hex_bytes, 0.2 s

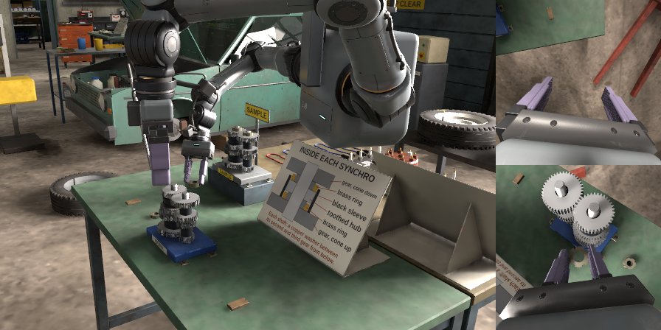R -162 561 1409, -10 85 -52, -98 0 19, 37. L -149 286 775, 0 100 0, 22 0 -97, 94. Base. Camera 732, 0 34 94, 100 -1 0

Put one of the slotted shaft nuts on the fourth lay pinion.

9FE7E97C88F280066AFD1800800800800800800000800800800
